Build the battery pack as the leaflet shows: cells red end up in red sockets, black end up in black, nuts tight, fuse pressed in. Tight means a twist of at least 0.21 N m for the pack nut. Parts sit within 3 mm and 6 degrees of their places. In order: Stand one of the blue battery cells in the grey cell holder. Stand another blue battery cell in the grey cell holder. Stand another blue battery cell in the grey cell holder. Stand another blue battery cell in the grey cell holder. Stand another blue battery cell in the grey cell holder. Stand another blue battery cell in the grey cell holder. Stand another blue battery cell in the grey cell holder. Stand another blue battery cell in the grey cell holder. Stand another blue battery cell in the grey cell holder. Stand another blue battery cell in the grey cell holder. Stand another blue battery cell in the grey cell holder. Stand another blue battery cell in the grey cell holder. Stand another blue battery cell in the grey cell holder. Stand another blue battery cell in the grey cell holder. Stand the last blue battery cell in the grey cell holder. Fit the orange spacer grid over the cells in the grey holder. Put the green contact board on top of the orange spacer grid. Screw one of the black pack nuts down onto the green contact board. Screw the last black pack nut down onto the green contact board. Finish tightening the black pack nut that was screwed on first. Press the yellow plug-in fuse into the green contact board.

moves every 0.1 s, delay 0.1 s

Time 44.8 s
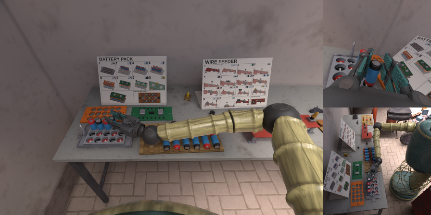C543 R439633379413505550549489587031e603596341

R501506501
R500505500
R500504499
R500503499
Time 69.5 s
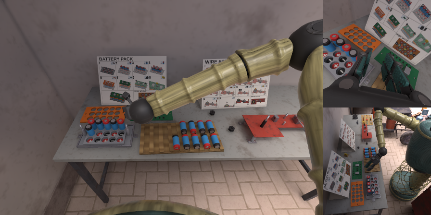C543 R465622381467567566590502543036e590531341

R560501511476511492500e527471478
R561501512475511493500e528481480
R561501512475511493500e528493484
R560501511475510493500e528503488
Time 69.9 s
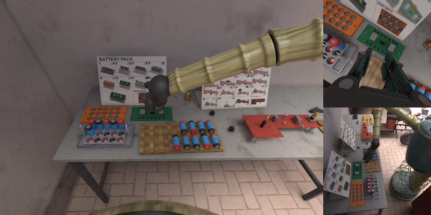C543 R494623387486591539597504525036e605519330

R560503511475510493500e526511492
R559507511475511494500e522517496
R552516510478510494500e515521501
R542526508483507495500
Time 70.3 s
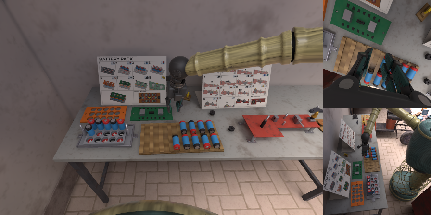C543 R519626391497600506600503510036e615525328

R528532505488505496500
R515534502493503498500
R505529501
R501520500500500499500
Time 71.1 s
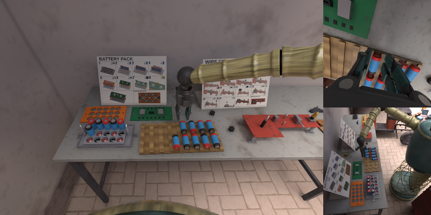C543 R527642392500600495600500505036e616535331

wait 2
R500505500
R501511500500501500500
R501513500
R500513500
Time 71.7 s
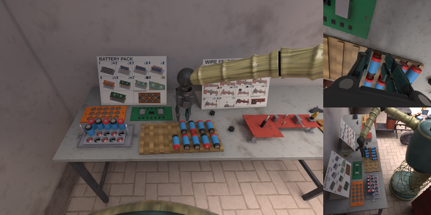C543 R527645392500600495600500504036e615537332

R499514500
R499515500
R500512500
R500508500
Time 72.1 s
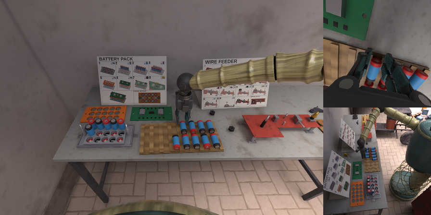C543 R527651393500600495600500504036e615540333

hold
hold
R500500500500500500484
hold
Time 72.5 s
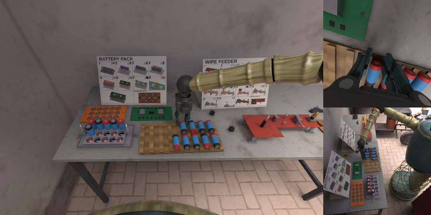C543 R527653393500600495600500504036e614541334

hold
hold
hold
hold
R500479500
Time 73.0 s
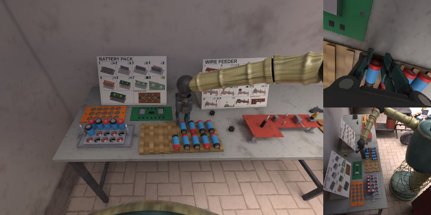C543 R527653393500600495600500504031e614541334

R499456500
R495439498502499500500
R489435497504498501500
R476439496509495503500
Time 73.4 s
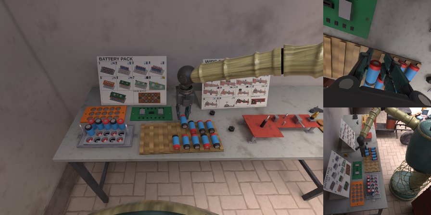C543 R526637392500600496600500505030e616532330

R462448493515492504500e497469488
R450464490521490505500
R443480488525488507500
R440492488526487507500
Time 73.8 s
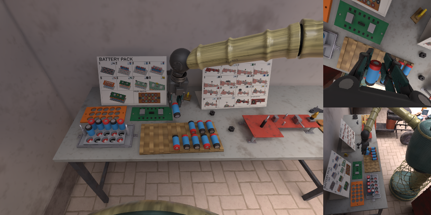C543 R508614389492597523598504518031e612516325

R440497488526486507500e475489507
R441499487525487507500e474496511
R442499487524487508500e472503514
R442499486523487509500e475518520
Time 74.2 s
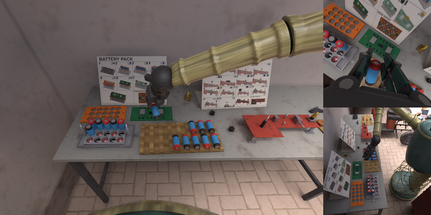C543 R486613384479583551593502535031e603512328

R440499486523488510500e478536527
R439499486523488511500
R438499486522488512500
R438499485522488512500
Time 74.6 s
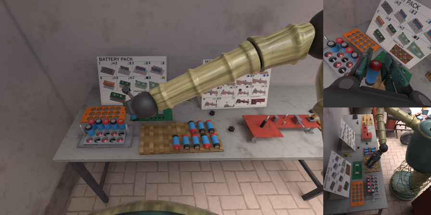C543 R457612378455554571584499554031e588530341

R438499485522488512500
R440504485521488512500e463557521
R443511486520489511500
R454521488517491509500
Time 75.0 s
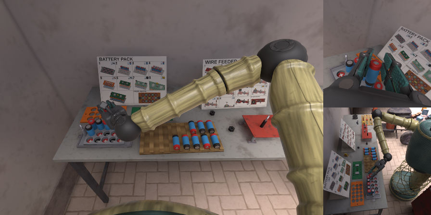C543 R431612372436522574575493566031e573553350

R468532491512493507500
R483537495507496504500
R493537497503498502500e490534502
R498529498
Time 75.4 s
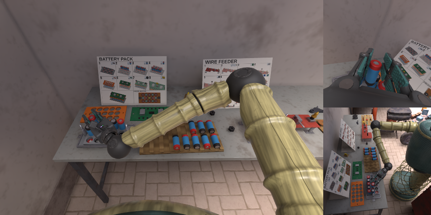C543 R419624369430506571570489570031e566570352

R500518500
R501509501
hold
hold
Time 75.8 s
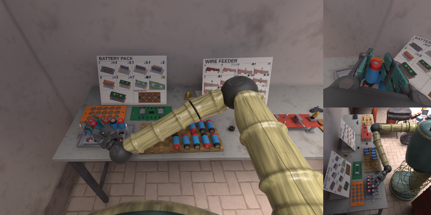C543 R419632369429505570570489571031e564575353

hold
hold
R500502499
R501505499
R501506500
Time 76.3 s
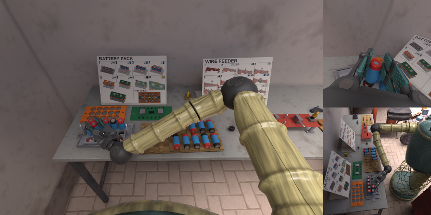C543 R419633369429505570570489571031e564576353

R500505500
R500504500
R499503500
R499502499
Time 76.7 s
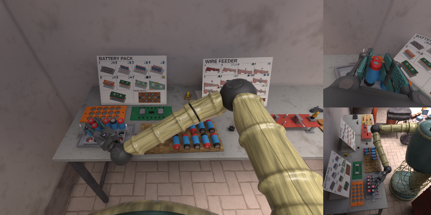C543 R419635369429505570570489571031e564578353

R498502498
R497501497
R497501497
hold
